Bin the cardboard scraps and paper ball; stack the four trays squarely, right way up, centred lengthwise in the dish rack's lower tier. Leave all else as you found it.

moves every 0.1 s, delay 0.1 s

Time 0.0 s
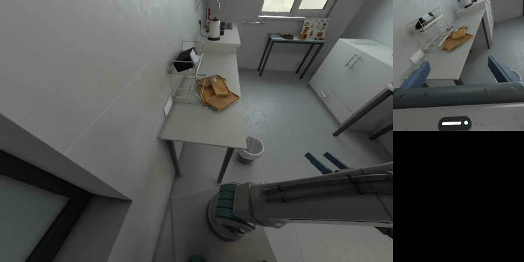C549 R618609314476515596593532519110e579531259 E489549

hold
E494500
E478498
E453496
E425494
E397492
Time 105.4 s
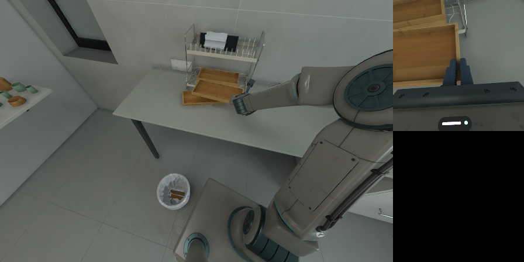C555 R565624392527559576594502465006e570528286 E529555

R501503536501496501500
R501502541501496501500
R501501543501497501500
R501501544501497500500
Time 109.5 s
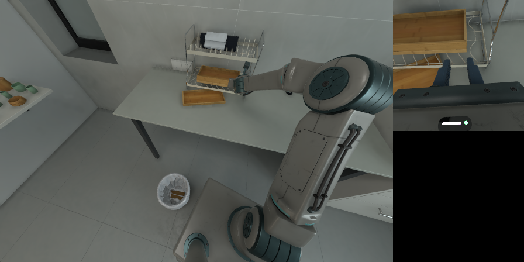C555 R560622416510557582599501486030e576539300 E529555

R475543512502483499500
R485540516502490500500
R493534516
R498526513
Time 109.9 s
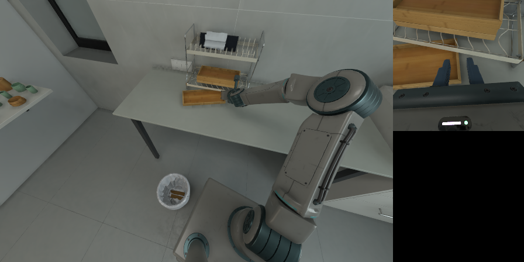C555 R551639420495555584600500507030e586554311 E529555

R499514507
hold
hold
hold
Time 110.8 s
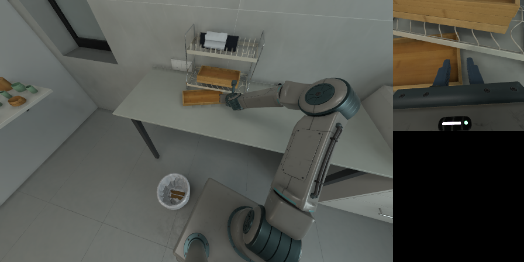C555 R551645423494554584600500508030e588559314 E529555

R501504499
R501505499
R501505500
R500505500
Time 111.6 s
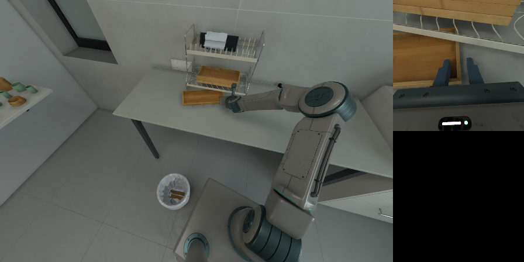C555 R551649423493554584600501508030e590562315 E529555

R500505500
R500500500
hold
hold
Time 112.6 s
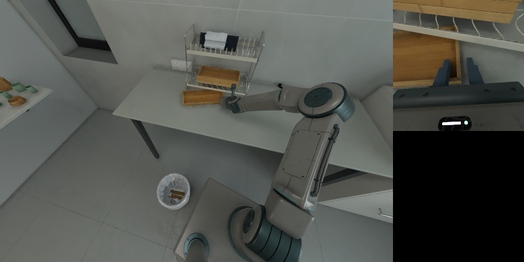C555 R551650422493554584600501508006e591562315 E529555

hold
hold
R500496495500501501500
R500491488500504502500
R500488477500508502500
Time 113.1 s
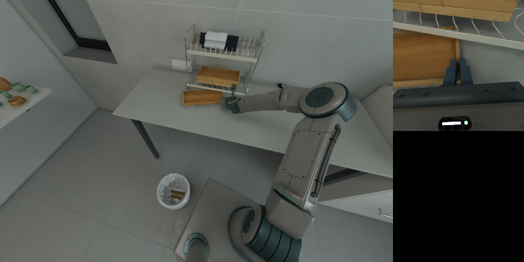C555 R551648420494554584600501506006e590560314 E529555

R500492467500511501500
R501495460500513501500
R503494456500515501500
R504482462500513500500
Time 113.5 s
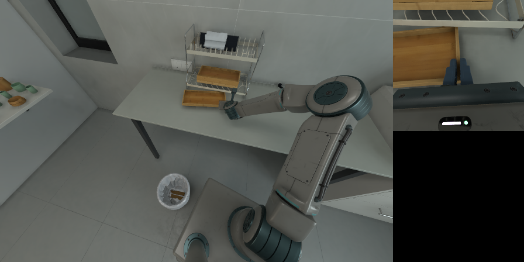C555 R551645402512554583599502485006e587552308 E529555

R504467472500510500500
R505454486500507501500
R506448497
R504453503
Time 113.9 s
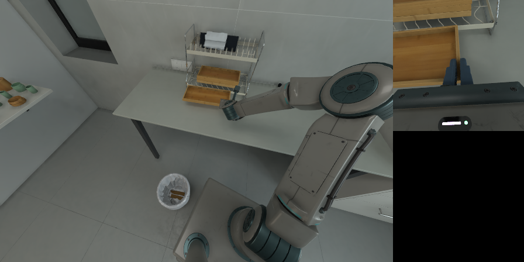C555 R554626397518555582597502477006e581538296 E529555

R503464503
R502479502
R501491501
hold
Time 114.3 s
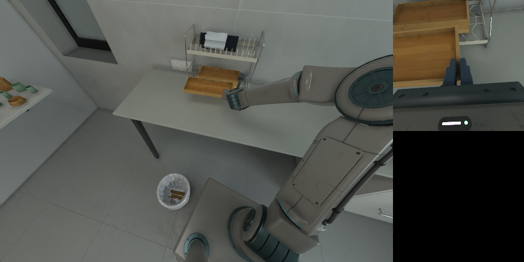C555 R554619398518555582597502477006e577532290 E529555

hold
R508501510501501501500
R516501522501502501500
R522502532501503501500
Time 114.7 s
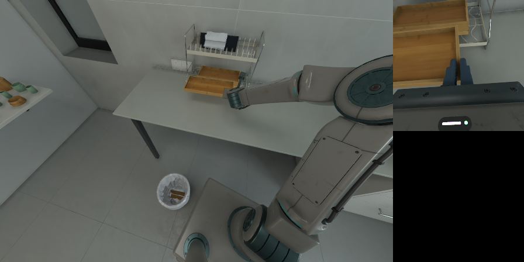C555 R557619402519555582597502476006e579534292 E529555

R523502536
R522502539501502500500
R520501542
R516500543501501501500
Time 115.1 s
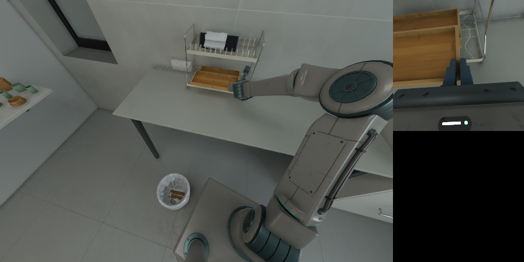C555 R567621421522554581596502473006e581542301 E529555

R514499544
R513499544
R512499543
R510501538
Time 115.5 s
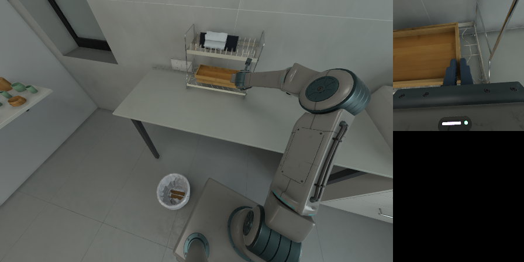C555 R572621437522555581596502472006e581552312 E529555

R508502530
R504506517
R501508506
R500506501
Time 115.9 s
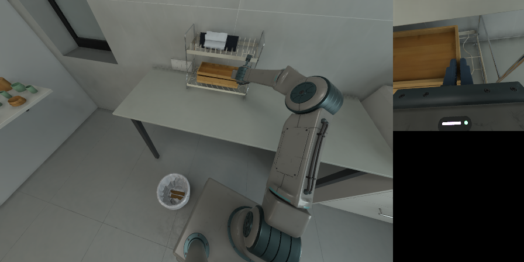C555 R574624445522554581596502472006e580559318 E529555

R500502500
hold
hold
R500498500500500500524
R500497500
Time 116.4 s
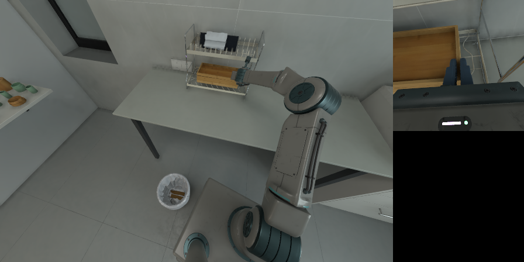C555 R574624445522554581596502472009e580560318 E529555

hold
hold
hold
hold
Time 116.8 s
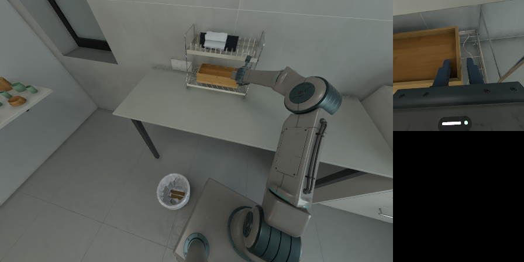C555 R574624445522554581596502472030e580560318 E529555

hold
R498491492500500500540
R496482484
R493477474
R491480468
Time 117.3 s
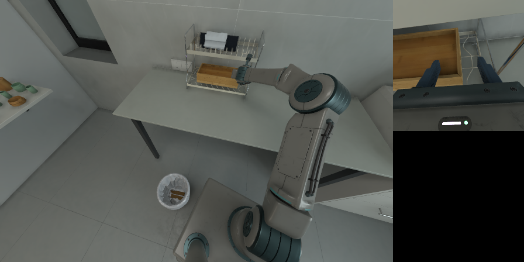C555 R572617437522554581596502472070e580553312 E529555

R488480460e500468469
R486480453
R487481450
R487482453
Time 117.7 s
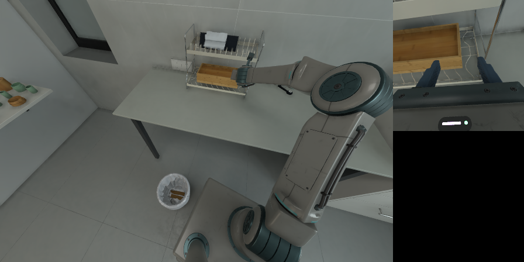C555 R568609421522554581596502472070e579539298 E529555

R489486463
R492490474
R497495487
R499498495
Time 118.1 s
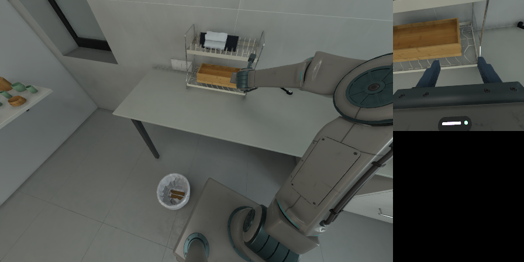C555 R564604409522554581596503472070e575531288 E529555

hold
hold
hold
hold
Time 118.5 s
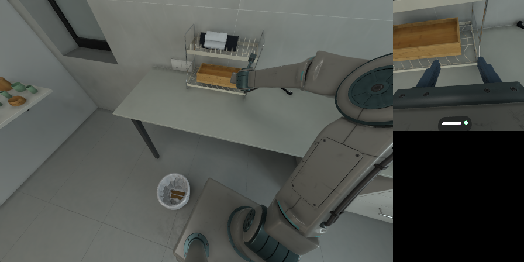C555 R564605409522554581596503472070e575531288 E529555

hold
hold
hold
hold
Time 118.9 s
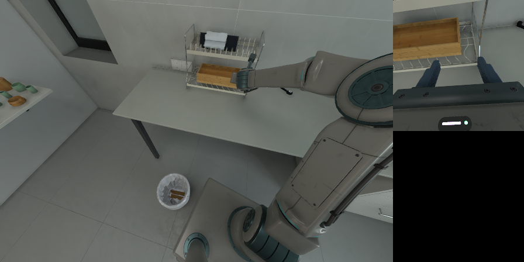C555 R564605409522554581596502472070e575531288 E529555

hold
hold
hold
hold
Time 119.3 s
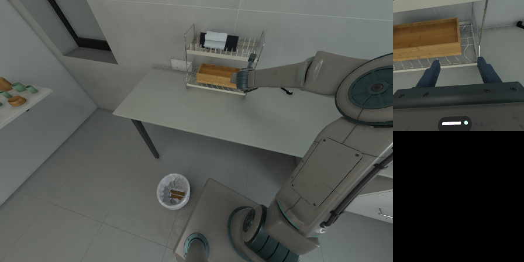C555 R564605409522554581596502472070e575531288 E529555

done
